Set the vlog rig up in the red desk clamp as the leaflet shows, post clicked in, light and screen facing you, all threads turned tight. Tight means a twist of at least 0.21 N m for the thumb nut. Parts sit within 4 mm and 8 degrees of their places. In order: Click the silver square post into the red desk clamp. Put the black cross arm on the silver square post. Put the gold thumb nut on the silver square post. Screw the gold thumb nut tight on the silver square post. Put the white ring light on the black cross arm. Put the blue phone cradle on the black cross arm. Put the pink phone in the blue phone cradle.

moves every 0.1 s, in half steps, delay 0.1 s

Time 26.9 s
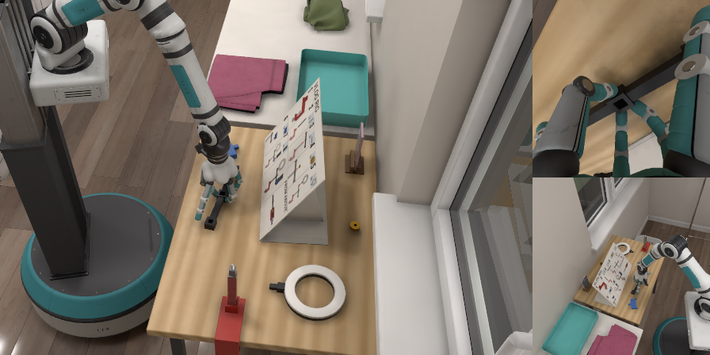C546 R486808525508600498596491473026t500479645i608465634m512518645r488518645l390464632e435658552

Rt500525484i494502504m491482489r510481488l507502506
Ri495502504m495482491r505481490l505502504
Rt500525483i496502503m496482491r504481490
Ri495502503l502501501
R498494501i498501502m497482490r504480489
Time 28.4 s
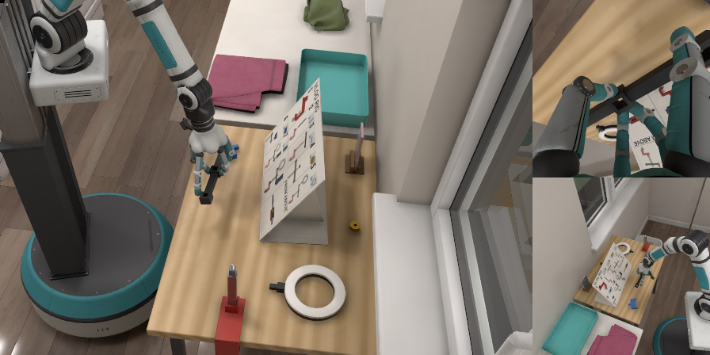C546 R481774521521597487597478488022t500479645i593470644m508516644r492516644l409470645e411633563

R470420475508482519500i501500499r498479490
R469432473512484524500
R468452471512488524500m503480491r497479490l501500500
R469466473511492519500i499500500m504480491
R472472478508496511500i497500501
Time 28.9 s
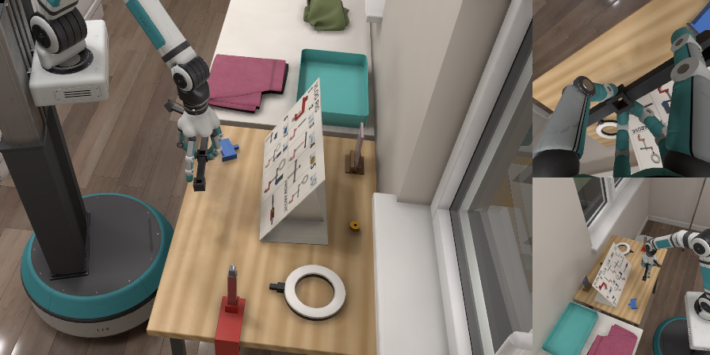C546 R473757515507600496600493501022t500479645i593470643m509516644r491516644l411471645e405630564

R480472485i497501501m505480491r496479491
R488482494t500527482i497501501r495479491
R494492499
Rm506480492r494479491
hold
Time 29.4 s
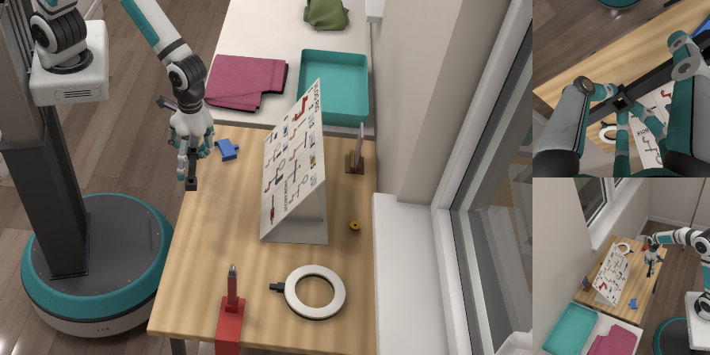C546 R469752512502600500600498503022t500478645i589471645m509516644r491516644l411471645e403630563

hold
Rm508480493r493479492 B504495497
B510487493
B518478488
Rm508479492r492478492 B525469484
B531462480
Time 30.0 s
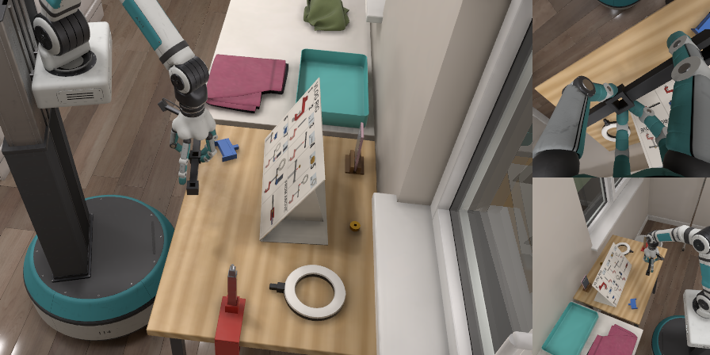C546 R471752506502600499600498501023t500478645i589471645m509516644r491516644l411471645e407630558

Rt500527481m509479492r491478491 B535456477
B538451474
Rm510479492r490478491 B540448472
B541447472
B541448472
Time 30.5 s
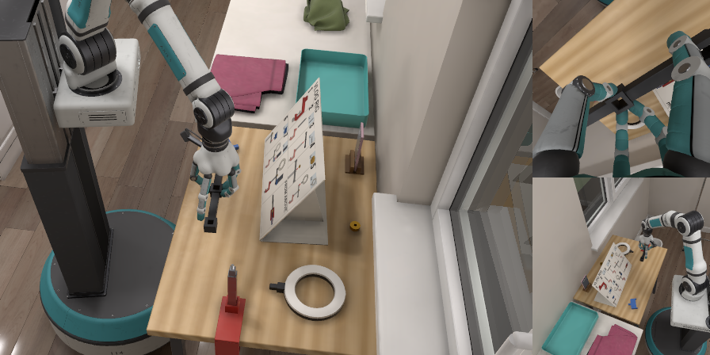C546 R487752476502600499600498492023t500478645i589471645m510515644r491515644l411471645e427630534

B539451473
B535455476
Rm510480493r490479493 B531461479
B525468483
B519477487
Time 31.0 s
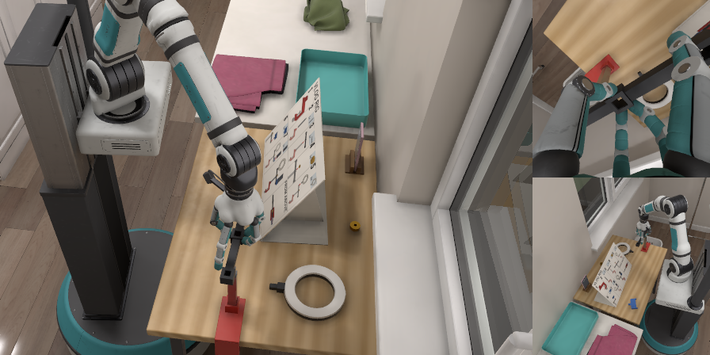C546 R500753442502600499598498482023t500477645i589471645m510515644r490515644l411471645e446630506

B512486492
hold
hold
hold
hold
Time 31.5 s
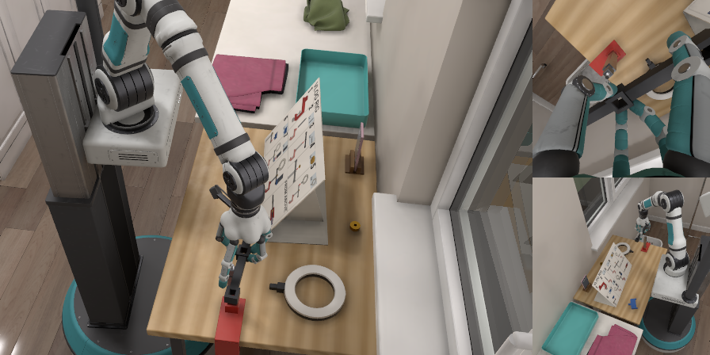C546 R503752433502600499598498480023t500477645i589471645m511515644r490515645l411471645e450630498

hold
hold
hold
hold
R490494500
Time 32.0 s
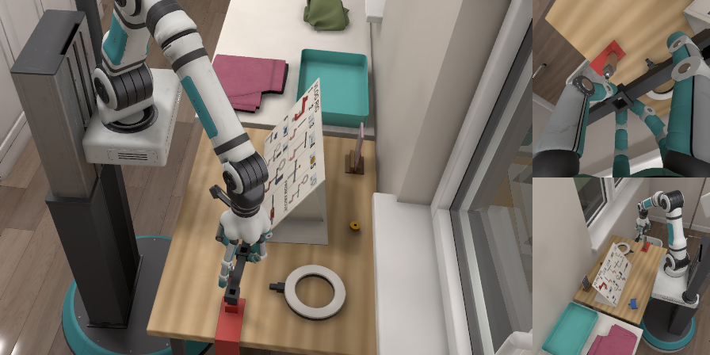C546 R503752433502600499598498480023t500477645i589471645m511515644r490515645l411471645e450630498

R479490498500496500500
R471482496501490502500
R468478496501486504500
R478504496500488503500
R489534498501492502500
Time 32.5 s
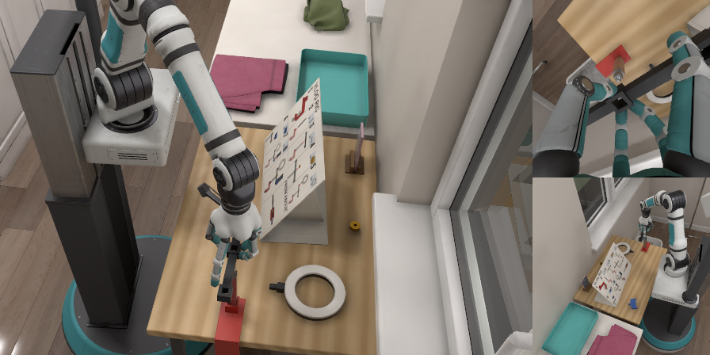C546 R497750432500600499599500488024t500477645i589471645m511515644r490515645l411471645e448629499

R494542499
R497528500500500500500
R498514501
hold
hold
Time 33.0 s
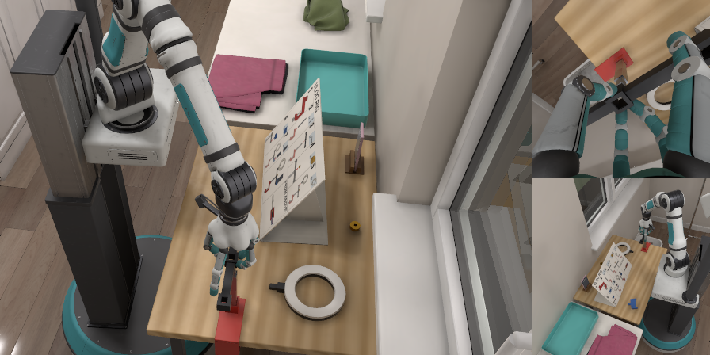C546 R496757432500600500599500489024t500477645i589471645m511515644r490515645l411471645e450631496

hold
Rt500529480r491479491
R501500502499498498500
R502504503498498497500
R501508502
R498508501
R498510501
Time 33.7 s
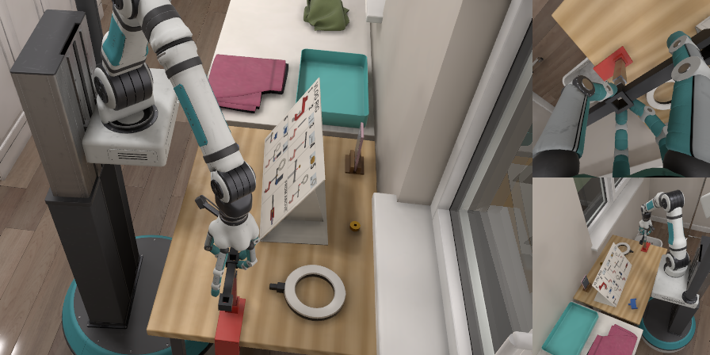C546 R497758432501600499600499490023t500477645i589471645m511515644r490515644l411471645e450631496

R498510501
R498510501
R498508501
R498508501
R498508501
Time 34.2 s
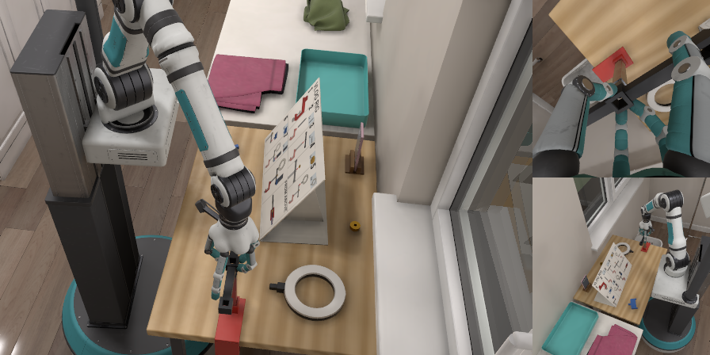C546 R497761432501600499600499490023t500477645i589471645m511515644r490515644l411471645e451632494

R498508501
R498510501
R498510501
R498508501
R500508500
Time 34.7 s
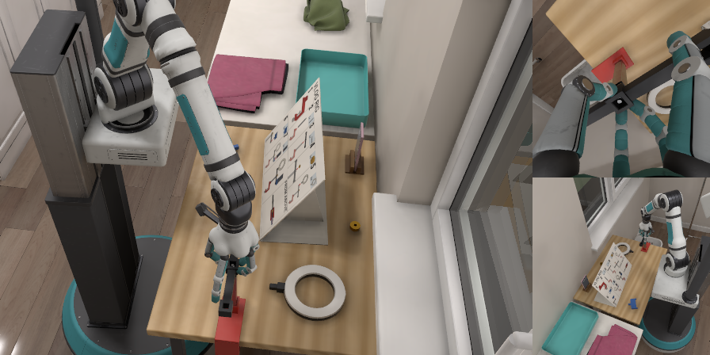C546 R497765432501600499600499490023t500477645i589471645m511515644r490515644l411471645e452633493

R498508501
R498508501
R498510501
R498510501r490480492
R498510501
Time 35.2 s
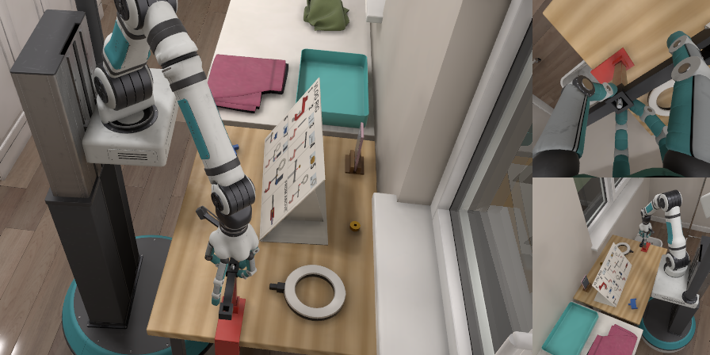C546 R497767432501600499600499490023t500477645i589471645m511515644r490515644l411471645e453634491

R498508501
R498506501
hold
hold
R498502501t500516491m505490497r499492497
R498500501500502500500t500500501m500499500r500499500
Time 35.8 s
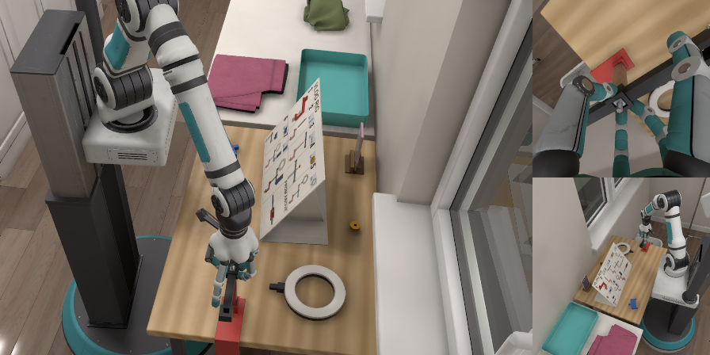C546 R497769432501600499600499490024t500478645i589471645m511515644r489515644l411471645e454634491

Rt500499500m501500500r499500500
Rm501500500r498500500
R500500503t500500499m502500500r498500500
Rt500500499m502501500r498501500
Rt500498499m503502500r497502500
Rm503502500r497502500
Rt500498500
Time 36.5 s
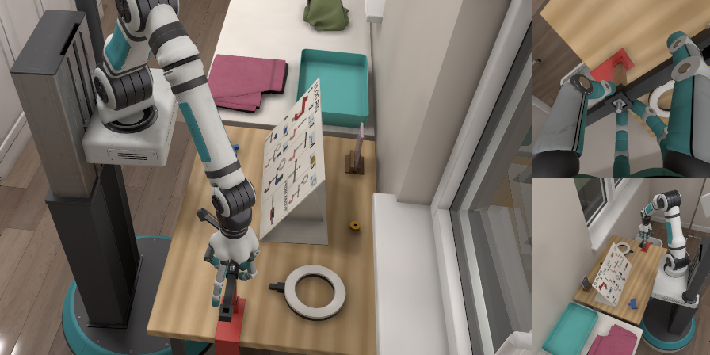C546 R497769432501600499599499489029t500474645i589471645m513517645r488518645l411471645e454634491

R498496501i507498497m502503501r498503501l493498497
R498486501t500499501i515495491m502504501r497503501l485495491
R501474502t500499501i516495491r497504501l484495491
R510466508t500499501i514495490m501503501r498503501l485496490
R522462514i510497492m501502501l489497492
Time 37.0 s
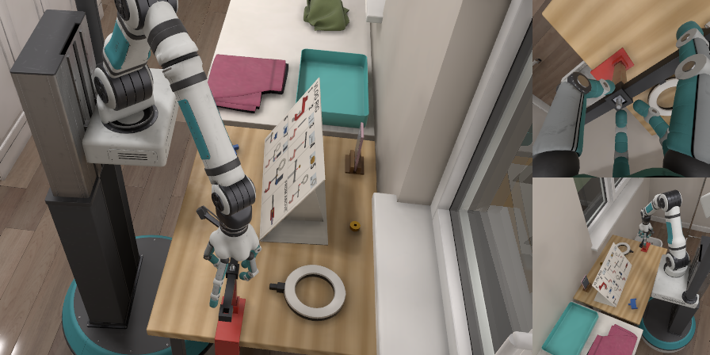C546 R497766432501600499599499489038t500472646i601467639m516521646r484521645l399467639e453633492

R535460522r499501501
R546460527
R559456535l497499497
R568452541
R575450548502500499500
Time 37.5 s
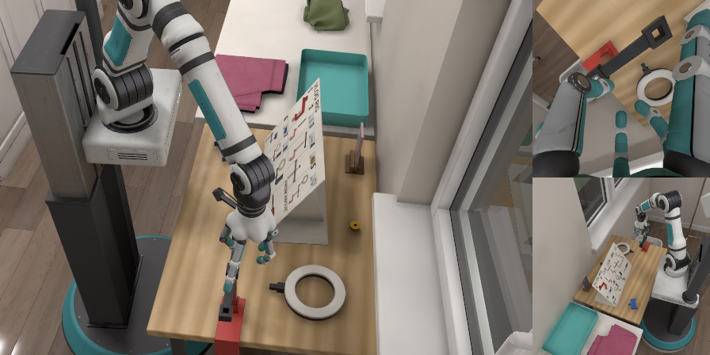C546 R510755439501600499599499489041t500471646i607465635m517523646r483523647l388464630e454630500

R578452553
R580454554502500496500
R578458555500502493500
R577462558497506485500
R579464560493508480500
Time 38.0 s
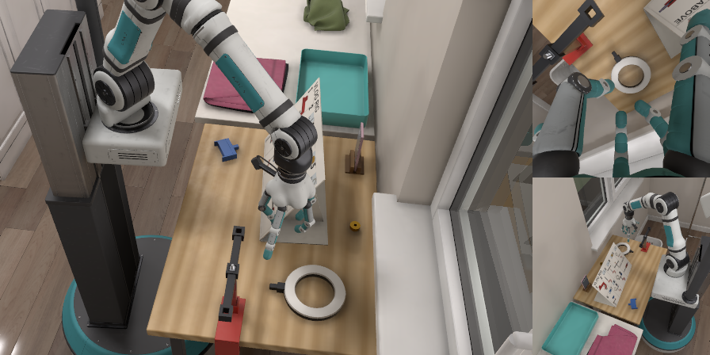C546 R529744451503600499599497489041t500471646i607465634m517523646r483523647l387463629e457630505

R578468563491508477500
R578474563493510476500
R576482564494510477500
R576488564494510477500
R578496565493510476500
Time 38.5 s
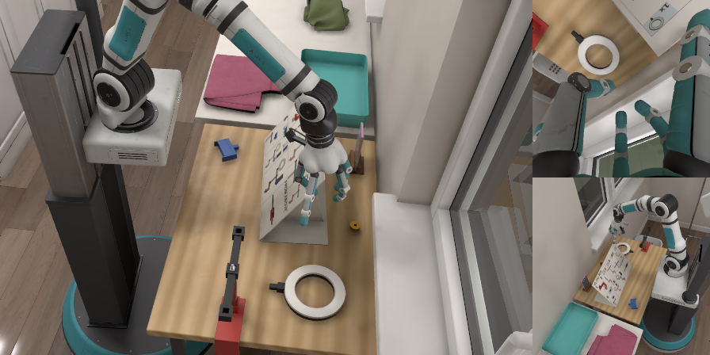C546 R554736469523597490595475480041t500471646i607466634m517523646r483523647l387463629e458628514

R576504566493508476500
R573514569494508477500
R568524569495510479500
R559534571496514481500
R549544570497518482500
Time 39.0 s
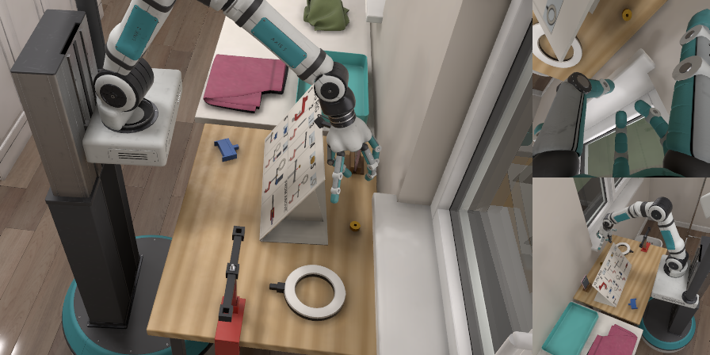C546 R573739485539590482587458475041t500471646i607466634m517523646r483523647l387463629e464630518

R538554571502522489500
R526562572507524495500
R512570565510526503500
R500576556510528510500
R487584541512528514500
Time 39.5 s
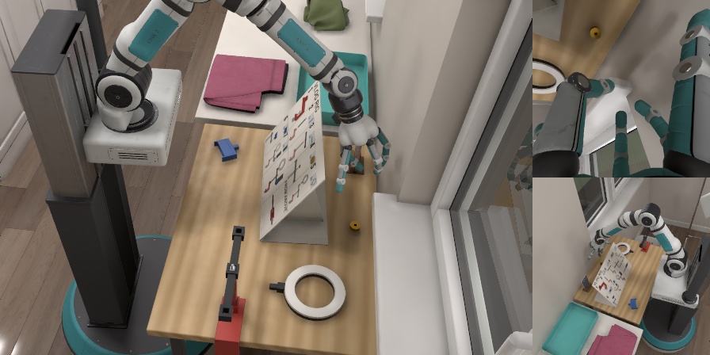C546 R583754504540588476577453457041t500471646i607466634m517523646r483523647l387463629e476637525

R481590525513526515500
R479590505514522517500
R482586488513516515500
R488582476512512514500
R493580473511510512500
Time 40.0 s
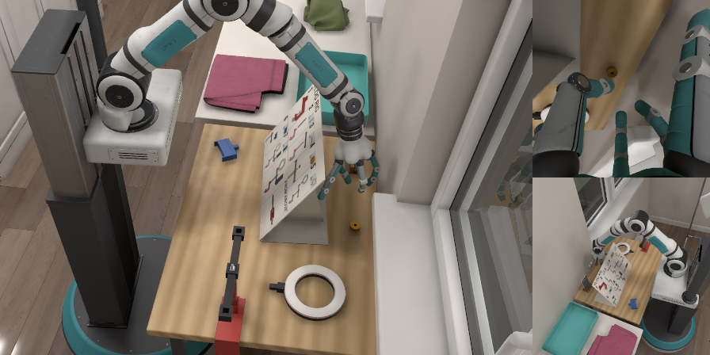C546 R578780509520596480571471435041t500471646i607466634m517523646r483523647l387463629e493651524

R500570473509506509500
R505560472506502505500
R507542475
R505528482
R501512492
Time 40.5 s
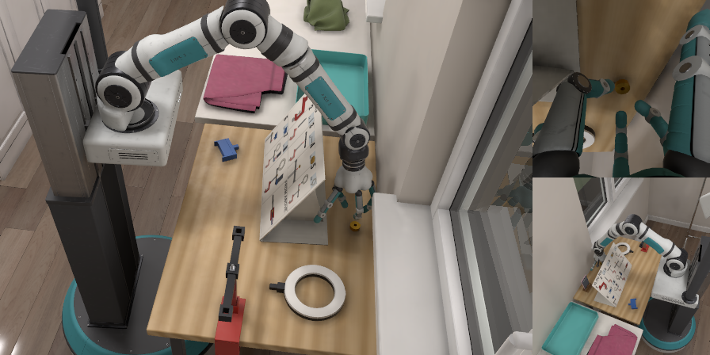C546 R579797502513598485570480431041t500471646i607466634m517523646r483523647l387463629e500662520

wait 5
R499498498
hold
R499498498
R499498498
hold
R499500498t500501500i506498495m499499500r501499500
R499508496t500502499m499498499r502498499
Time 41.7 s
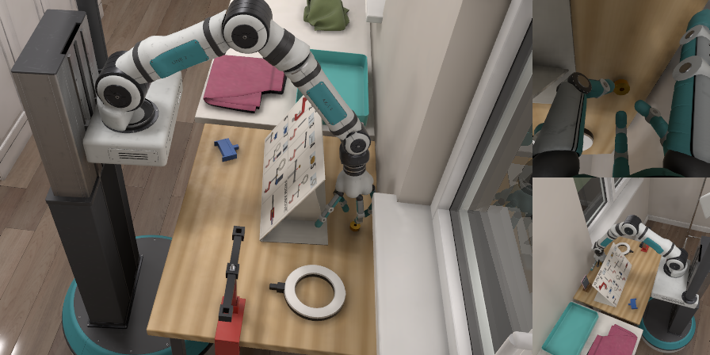C546 R580798502514598484570479431041t500471646i607465634m517523646r483523647l387463629e501662519

R503518493t500511496i503499497m494492496r506492496l504501503
R504528492502500499500t500502500i503499497m499499500r501498500l501500500
R506530491t500506498i501499499m496495498r504495498l502501502
R503528490t500496502i504499496m502503502r498503502l497499498
R501520492501498502500t500497502
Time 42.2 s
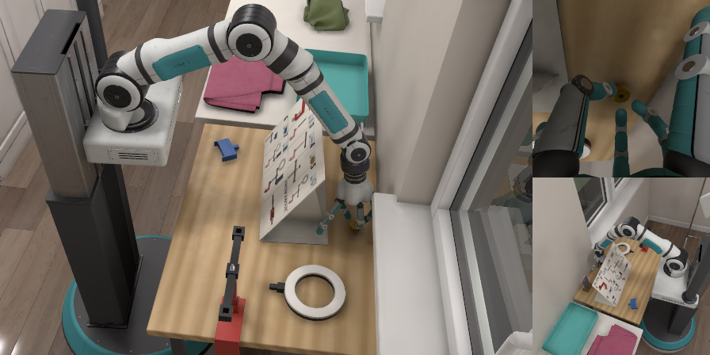C546 R581804500514598485569480431029t500478644i610464632m513518645r487518645l389464630e503667518

R501514494i503499497m502503502
R500508497i504499496r499501501
R497504502503500500500i504498496
R494498509504500502500
R490496514506500505500
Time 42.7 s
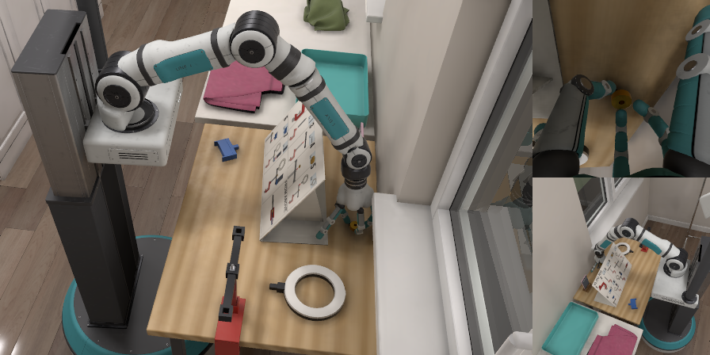C546 R581807500513598487570482431036t500474647i611464631m515521647r485521647l387463629e505670517

R488496518509500509500i501500499
R487498519511500509500
R488498521511500509500i501500499
R487498519511500509500
R487498519510500510500
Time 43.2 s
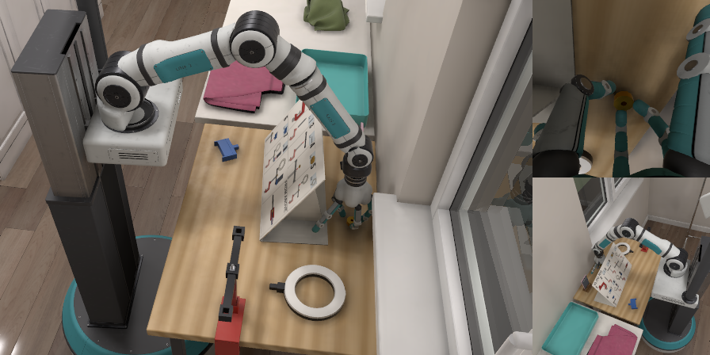C546 R578807505505600495571493430036t500474647i611464631m515521647r485521647l387463629e505670517

R489498515507500507500
R494496512506500505500
R498498504
R502502496
R501506494
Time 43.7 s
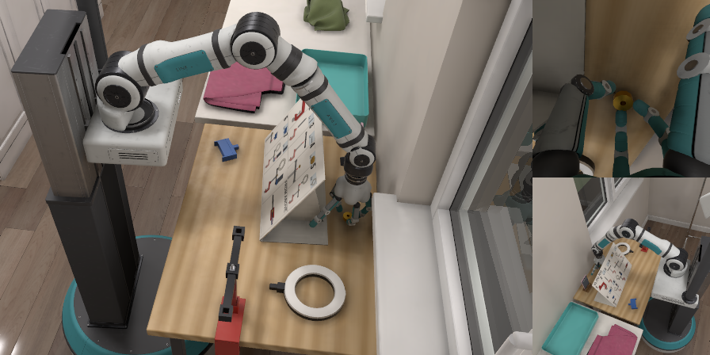C546 R577807508500600500571500430036t500474647i611464631m515521647r485521647l387463629e506672517

R500506497
R499504498
hold
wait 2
Rt500504500i502499498m498497500r503497500
Rt500506500m497496500r503495500
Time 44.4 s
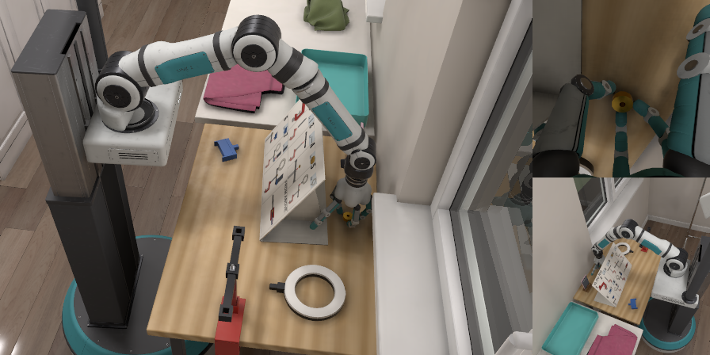C546 R577808508500600500571500430036t500474647i611464631m515521647r485521647l387463629e506673517

Rm497495500r503495500
Rt500501499m499499499r501499499
Rt500506497i499500501m497495497r504495497l502501501
Rt500511493i495502504m494492494r507492494l505502504
Rt500517490i493503506m491487492r510487491l506502505
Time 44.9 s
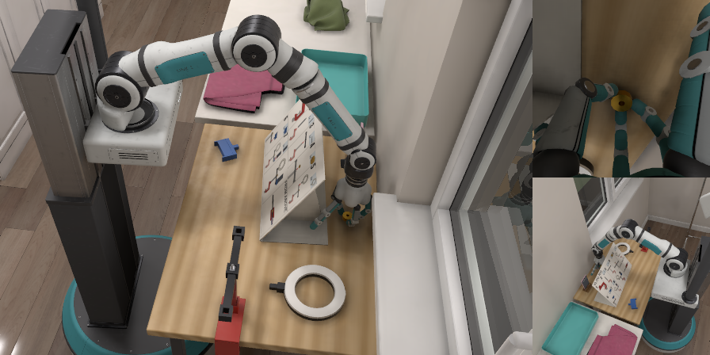C546 R577808508500600500571500430025t500480646i613463629m513517646r488516646l388464630e506673517

Rt500522486i494502505m487483488r513483488l506502505
Rt500523485i494502505m486482487r514481486l506502505
Rt500523484i494502505m486482486l506502505
Ri494502504l506502504
Ri494502504l506502504
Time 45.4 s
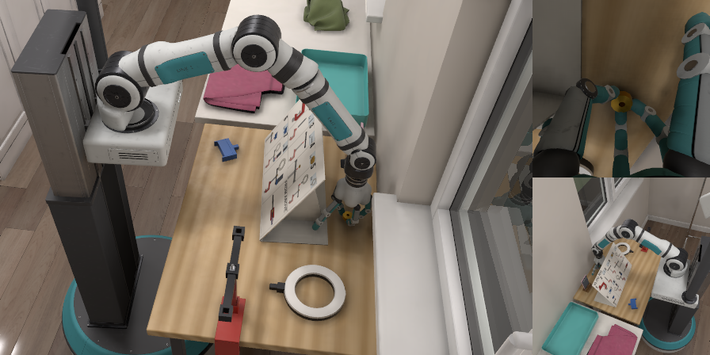C546 R577808508500600500571500430022t500482645i604466637m512516645r488515645l396466636e506673517

Ri494502504m485482486r514481486l507502504
R497490500i493502504l507502504
R496476501l507502504
R493460500t500522485r515481485l506502503
R490446502i497501502l505502503
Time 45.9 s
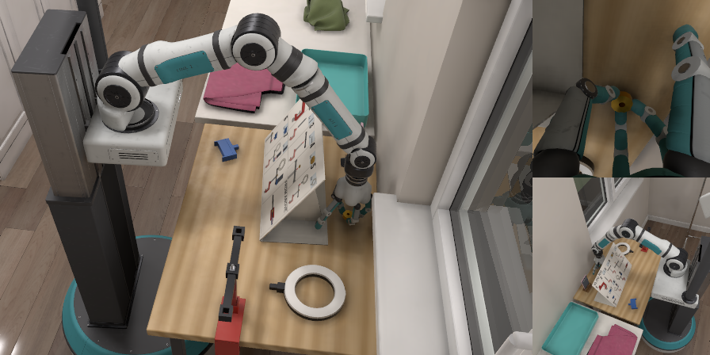C546 R577806508500600500571500430022t500483644i594469643m512516645r488515645l406469642e505671517

R491432501499498498500
R493424500497496495500
R497420500495494493500
R500416497493490490500i500500499l501500500
R502416496490488490500
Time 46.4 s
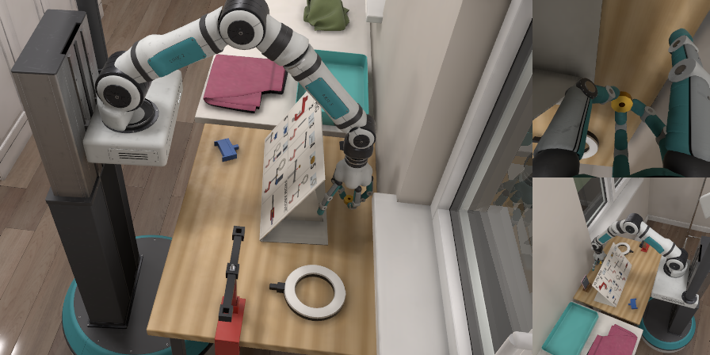C546 R575789508503600498573496432022t500483644i591470645m512516645r488515645l410471645e498658519

R503416493489486488500
R505416489491484487500i498501501r516482485
R507414485490482485500
R507414478487480485500
R507412471484478484500
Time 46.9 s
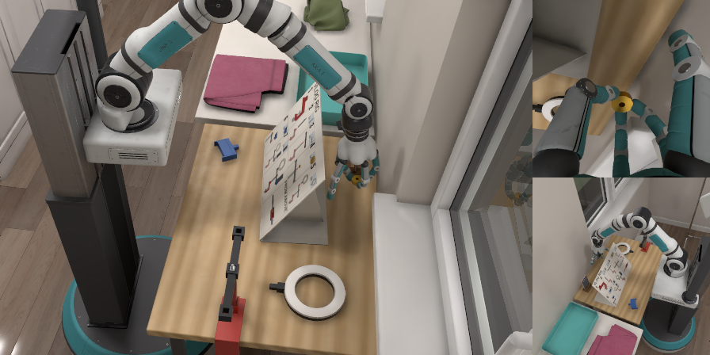C546 R578764505518598489581479445022t500483644i590471645m512516645r489516645l411471645e483642521

R501410460484476484500
R494414450484474484500
R487420443484472484500
R479426439484470487500
R466434434484468491500
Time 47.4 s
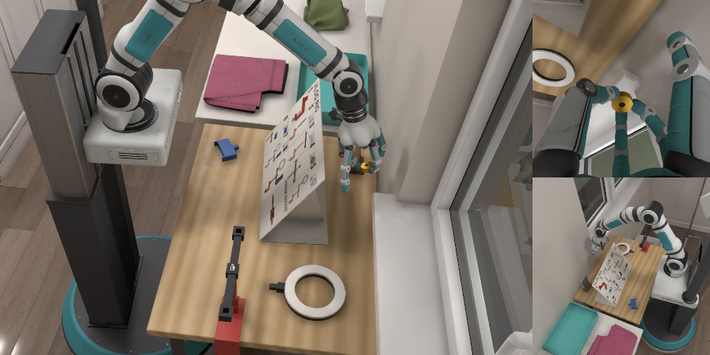C546 R578744495533593482587462467022t500483644i589471645m512516645r489516645l411471645e471633520

R450442432482468495500
R439454433483468500500
R431464433486468505500t500522486m484482485
R427476434489468512500
R425488438491468516500
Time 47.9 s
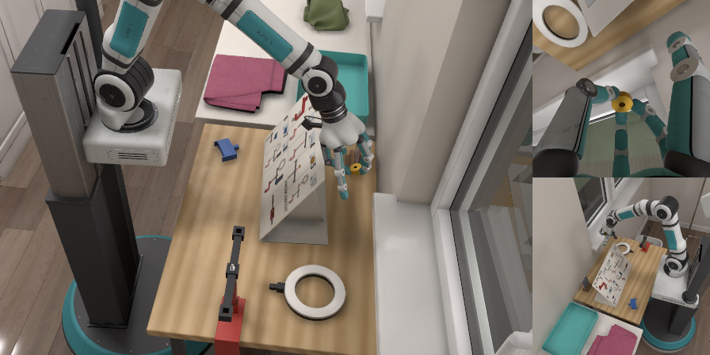C546 R565730477542589481591458500022t500483644i589471645m512516645r489516645l411471645e454626519

R426500440494470519500
R427508441496470522500
R428516443498472526500
R430524446501474526500
R432528448504474527500
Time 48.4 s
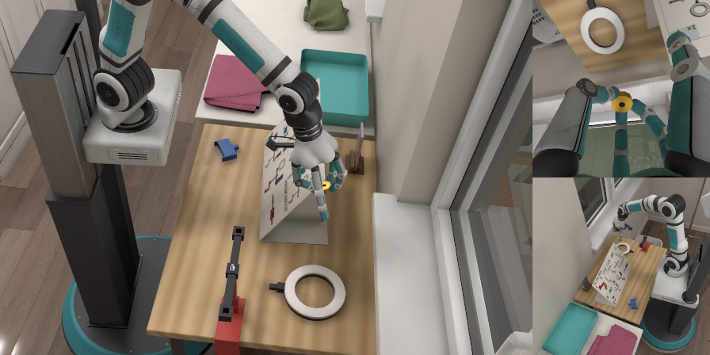C546 R543732461528595488592477530022t500482644i589471645m512516645r489516645l411471645e449625514

R430528449505476528500
R428530450508476529500
R430532452510478528500
R427536451507482524500
R424542451503490515500
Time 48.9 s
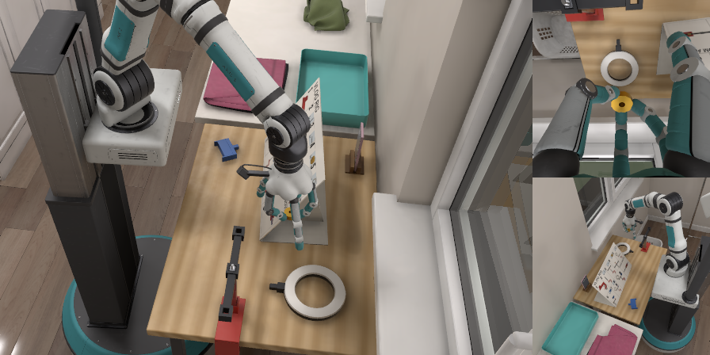C546 R526739449507600498588494548022t500482644i589471645m512516645r489516645l411471645e452628507

R420546451502496506500
R416548454
R420544459
R429540464
R443532471
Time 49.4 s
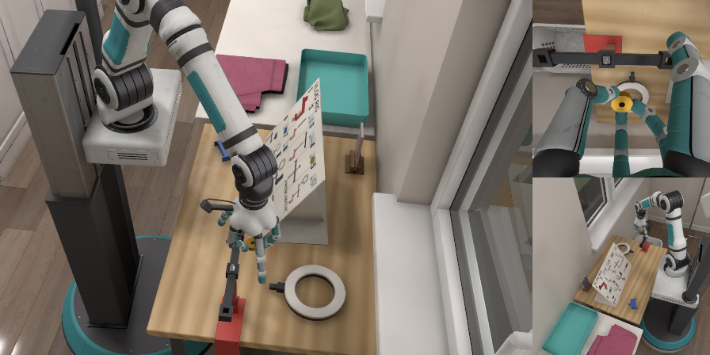C546 R505752436501600501585499552022t500482644i589471645m512516645r489516645l411471645e451630499

R462524480
R479514491
R490504497
R497500500498500501500
R498498501
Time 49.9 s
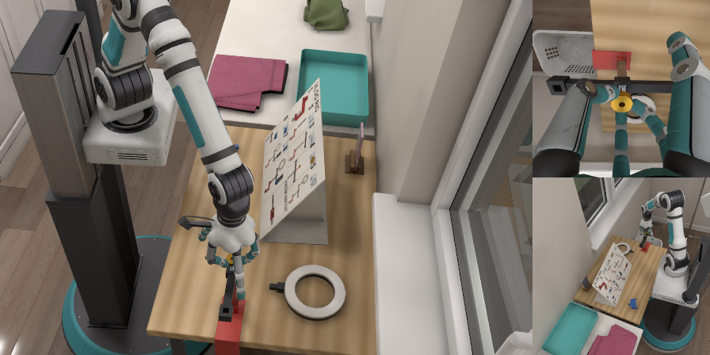C546 R496758432501600501585499552022t500482644i589471645m512516645r489516645l411471645e450631495

hold
Rt500521486m483482485r516481484
hold
R500498503
hold
